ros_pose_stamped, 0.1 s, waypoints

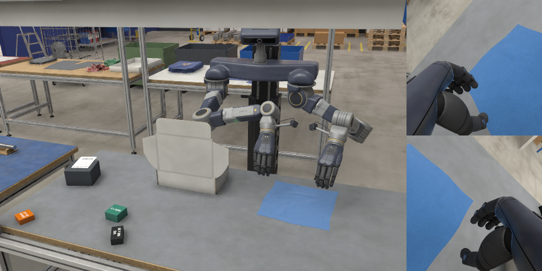R 492 149 110, 0 0 -100, 100 7 0, 48, tips 16 21 124, 21 82 126, 4 85 125, -12 87 122, -27 86 110. L 515 366 107, -1 0 -100, -97 25 1, 47, tips 16 -21 124, 21 -82 126, 4 -84 125, -12 -87 122, -27 -89 109. Base. Camera 1813 404 793, -86 -34 -37, -36 93 -3
right_pose: {position: {x: 0.4921, y: 0.1491, z: 0.1098}, orientation: {x: 0.683, y: 0.731, z: -0.002, w: 0.001}}
right_gripper: {position: 0.0475}
right_thumb: {thumb_x: 0.0157, thumb_y: 0.0208, thumb_z: 0.1239}
right_index: {index_x: 0.0209, index_y: 0.0818, index_z: 0.1256}
right_middle: {middle_x: 0.0041, middle_y: 0.0849, middle_z: 0.1248}
right_ring: {ring_x: -0.0124, ring_y: 0.0871, ring_z: 0.1217}
right_little: {little_x: -0.0269, little_y: 0.0856, little_z: 0.1102}
left_pose: {position: {x: 0.5145, y: 0.3655, z: 0.1075}, orientation: {x: 0.611, y: -0.792, z: -0.003, w: 0.004}}
left_gripper: {position: 0.0473}
left_thumb: {thumb_x: 0.0158, thumb_y: -0.0208, thumb_z: 0.1239}
left_index: {index_x: 0.0209, index_y: -0.0818, index_z: 0.1256}
left_middle: {middle_x: 0.0042, middle_y: -0.0845, middle_z: 0.1248}
left_ring: {ring_x: -0.0124, ring_y: -0.0870, ring_z: 0.1216}
left_little: {little_x: -0.0271, little_y: -0.0893, little_z: 0.1092}
base: {forward: 0.0000, left: 0.0000, turn_left: 0.000}

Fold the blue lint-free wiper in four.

right_pose: {position: {x: 0.4941, y: 0.1567, z: 0.1085}, orientation: {x: 0.683, y: 0.730, z: -0.002, w: -0.003}}
right_gripper: {position: 0.0613}
right_thumb: {thumb_x: 0.0152, thumb_y: 0.0078, thumb_z: 0.1244}
right_index: {index_x: 0.0209, index_y: 0.0860, index_z: 0.1253}
right_middle: {middle_x: 0.0041, middle_y: 0.0864, middle_z: 0.1253}
right_ring: {ring_x: -0.0124, ring_y: 0.0869, ring_z: 0.1217}
right_little: {little_x: -0.0274, little_y: 0.0884, little_z: 0.1090}
left_pose: {position: {x: 0.5139, y: 0.3641, z: 0.1090}, orientation: {x: 0.612, y: -0.791, z: -0.003, w: 0.002}}
left_gripper: {position: 0.0611}
left_thumb: {thumb_x: 0.0154, thumb_y: -0.0078, thumb_z: 0.1244}
left_index: {index_x: 0.0209, index_y: -0.0860, index_z: 0.1253}
left_middle: {middle_x: 0.0041, middle_y: -0.0860, middle_z: 0.1253}
left_ring: {ring_x: -0.0124, ring_y: -0.0868, ring_z: 0.1216}
left_little: {little_x: -0.0271, little_y: -0.0893, little_z: 0.1093}
base: {forward: 0.0000, left: 0.0003, turn_left: 0.000}
